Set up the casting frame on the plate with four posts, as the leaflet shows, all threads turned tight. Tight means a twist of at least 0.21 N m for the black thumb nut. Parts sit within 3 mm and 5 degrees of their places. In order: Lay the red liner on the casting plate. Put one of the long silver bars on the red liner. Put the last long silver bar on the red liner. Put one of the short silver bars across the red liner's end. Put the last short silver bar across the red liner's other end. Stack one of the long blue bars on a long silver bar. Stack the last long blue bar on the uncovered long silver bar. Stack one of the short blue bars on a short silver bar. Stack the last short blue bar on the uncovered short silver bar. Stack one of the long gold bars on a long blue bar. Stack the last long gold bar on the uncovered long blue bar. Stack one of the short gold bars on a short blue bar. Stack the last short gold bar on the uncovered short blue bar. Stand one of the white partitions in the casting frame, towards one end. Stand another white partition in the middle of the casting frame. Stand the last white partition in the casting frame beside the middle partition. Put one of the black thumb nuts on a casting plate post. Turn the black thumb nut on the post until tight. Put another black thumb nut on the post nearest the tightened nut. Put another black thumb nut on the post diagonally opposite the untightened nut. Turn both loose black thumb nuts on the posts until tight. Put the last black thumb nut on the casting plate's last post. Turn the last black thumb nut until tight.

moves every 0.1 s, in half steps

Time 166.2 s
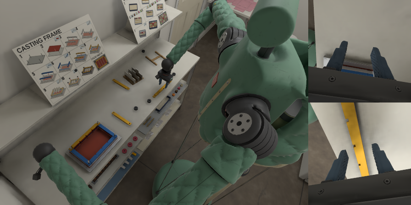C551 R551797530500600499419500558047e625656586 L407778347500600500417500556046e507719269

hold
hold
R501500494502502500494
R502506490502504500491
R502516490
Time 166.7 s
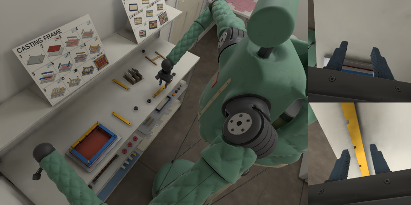C551 R551798529500600500420500559038e625657586 L407778347500600500417500556046e507719268

R501524494500502500500
R503522496
R503514496
R502506498
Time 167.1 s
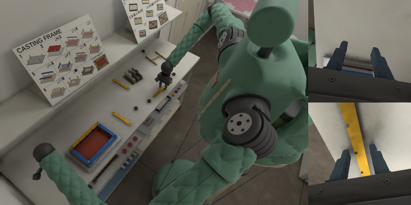C551 R551803529500600500420500560038e625661585 L407778347500600500417500556046e507719269

hold
hold
R500496498500500500462
hold
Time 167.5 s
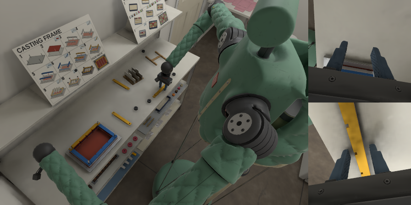C551 R551803529500600500420500560038e625662585 L407778347500600500417500556046e507719268

hold
hold
hold
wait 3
R503492496
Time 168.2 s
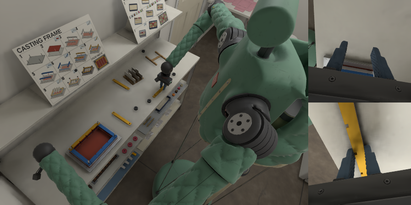C551 R551803529500600500420500560019e625662585 L407778347500600500417500556046e507719268

R501486496
R496480489502506500500
R488474478502514500500
R477468459500524500500
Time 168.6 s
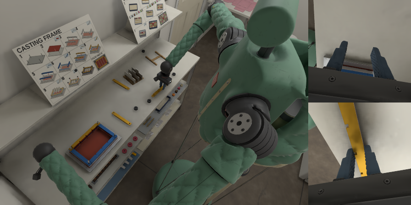C551 R549799526500600501425500566019e624661585 L407778347500600500417500556046e507719268

R465466443500534500500
R452468425500546500500e470562487
R439472408500556500500e459584481
R434476399500562500500
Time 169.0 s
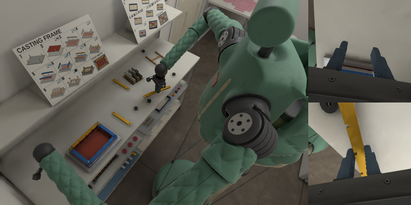C551 R539794511500600500449500586019e619672583 L407778347500600500417500556046e507718269

R433478395500564500500
R431478393502566502500
R431478395502566502500
R431480395500566502500
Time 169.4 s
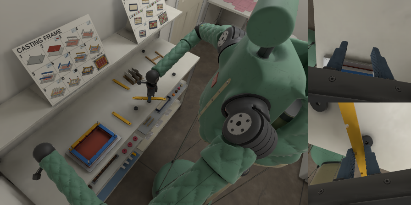C551 R522789486500600500502500600019e609696574 L407778347500600500417500556046e507719269

R433480395500566500500
R433480395500564500500e429612421
R431482395500564500500e426608412
R431482395502566502500e426606402
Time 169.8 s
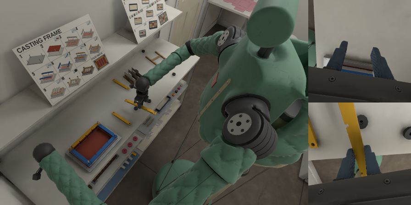C551 R509786467501600500543500590019e596720558 L407778347500600500417500556046e507718268

R431480393502566502500e425602392
R433482397500564502500e428592386
R433482395500566500500e430586378
R435482397502564500500e431574374
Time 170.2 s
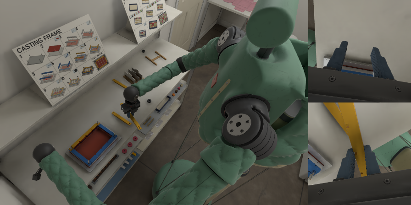C551 R492782441501600500585499553019e581741534 L407778347500600500417500556046e507719268

R433484397502564502500e434566369
R431488397500566502500e437560363
R431490397500566502500e439552360
R434494399502564502500e443540360
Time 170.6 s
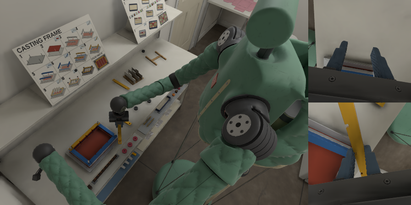C551 R476780418501600500600499506019e569754505 L407778346500600500417500556046e507719268

R433496397502566502500e446530357
R434502401500562502500e451520362
R437506406500560502500e455512364
R447510420500552502500e463504386
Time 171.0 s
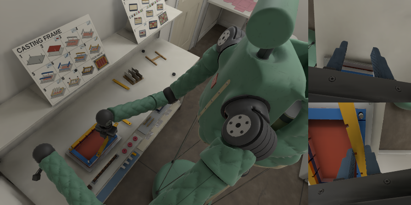C551 R462782397501600500592499461019e559759475 L407778346500600500417500556046e507719268

R458508436500542502500e469498409
R473506459500528502500
R484504477500516502500
R493500491500508502500
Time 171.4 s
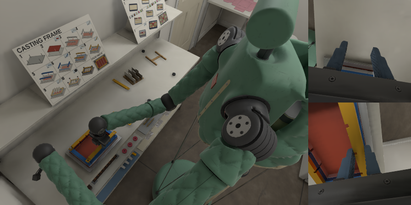C551 R456783389501600500583499444019e556759461 L407778347500600500417500556046e507718268

hold
hold
hold
hold
R501498504
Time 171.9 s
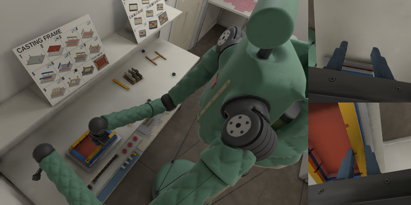C551 R456783388501600500583500444019e556759460 L407778347500600500417500556046e507718268

R501498506
hold
hold
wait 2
R504496501
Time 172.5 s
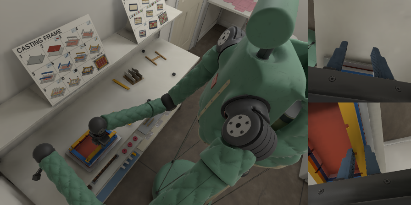C551 R456783389501600500583500444019e556759460 L407778347500600500417500556046e507718268

hold
R506496501
R506496501
R506498499500500502500
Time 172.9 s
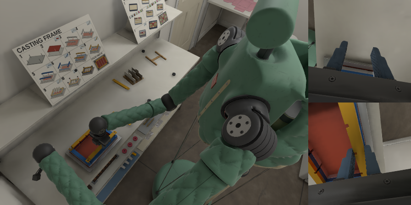C551 R456783389500600500583500444019e556760460 L407778347500600500417500556046e507718268

R504502499
R504510501
R502516502
R502520502
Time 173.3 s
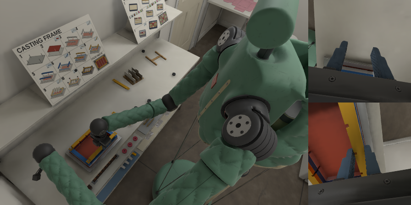C551 R457786388500600500583500444019e557760460 L407778347500600500417500556046e507718268

R502520502
R502518500
R502514500
R504510503
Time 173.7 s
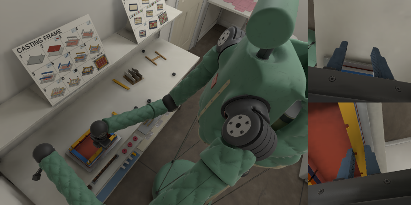C551 R456791388500600500583500444019e559761460 L407778347500600500417500556046e507718268

R504504503
Re484494501
hold
hold
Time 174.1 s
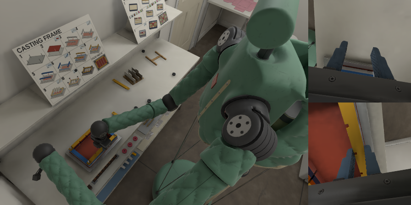C551 R457791388500600500583500444019e558760461 L407778347500600500417500556046e507719268

R502498500
R504496501
R506496499
hold
R506498499
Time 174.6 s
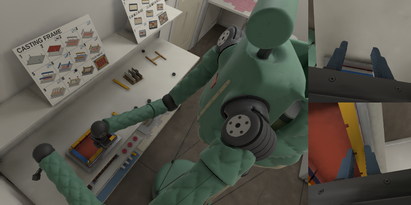C551 R457791388499600500583501444019e559761461 L407778347500600500417500556046e507719268

R506500499500500500510 L504496501
hold
R506500499500500498507
hold
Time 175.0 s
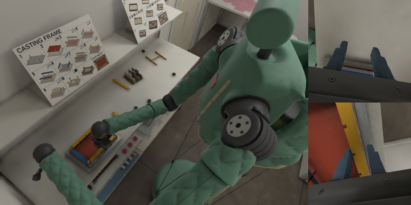C551 R457792388500600501583501444029e559761461 L407778346500600500417500556046e507719268

R502494500
R504484503500498500505
R505474509500496500508
R512464522500486500500
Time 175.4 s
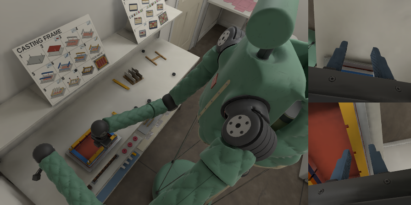C551 R458788389500600501584500446035e558760461 L407778347500600500417500556046e507719268

R519460540500474502500
R529460566500460502500e495488578
R540464586500446500505e500482608
R547478606500432500500e508474631
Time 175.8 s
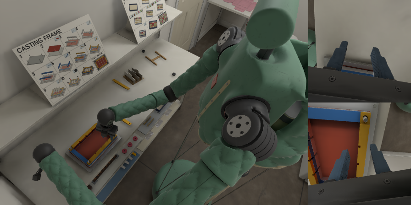C551 R465781404498600501597502478040e560759478 L407778347500600500417500556046e507719268

R553494617500422498500e517464647
R552512619500418498500e523454648
R550524618500414498504e527446647
R548538612500414498500e528442633
